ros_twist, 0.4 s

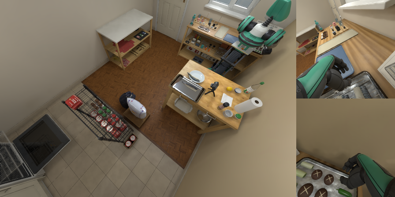R 546 -236 928, 28 -7 -96, 15 -98 12, 20, tips 15 30 124, 21 64 126, 4 65 126, -13 64 122, -28 67 109. L 583 145 926, 25 1 -97, 18 -98 4, 24, tips 15 -27 124, 21 -66 125, 4 -67 125, -13 -67 121, -28 -69 109. Base. Camera -2117 -119 2077, 29 32 -90, 77 -64 2

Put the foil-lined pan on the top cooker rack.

right_twist: {linear: {x: 0.016, y: -0.041, z: -0.048}, angular: {x: 0.00, y: 0.00, z: 0.05}}
right_gripper: {position: 0.006}
right_thumb: {thumb_x: 0.001, thumb_y: 0.020, thumb_z: -0.006}
right_index: {index_x: 0.000, index_y: -0.013, index_z: -0.004}
right_middle: {middle_x: 0.000, middle_y: -0.008, middle_z: -0.004}
right_ring: {ring_x: 0.000, ring_y: -0.005, ring_z: 0.000}
right_little: {little_x: 0.000, little_y: -0.008, little_z: 0.000}
left_twist: {linear: {x: -0.016, y: 0.008, z: -0.047}, angular: {x: 0.00, y: 0.00, z: 0.05}}
left_gripper: {position: 0.015}
left_thumb: {thumb_x: 0.000, thumb_y: -0.012, thumb_z: 0.000}
left_index: {index_x: 0.000, index_y: 0.010, index_z: 0.000}
left_middle: {middle_x: 0.000, middle_y: 0.010, middle_z: 0.000}
left_ring: {ring_x: 0.000, ring_y: 0.013, ring_z: 0.000}
left_little: {little_x: 0.000, little_y: 0.012, little_z: 0.000}
cmd_vel: {linear: {x: 0.000, y: 0.000}, angular: {z: 0.000}}
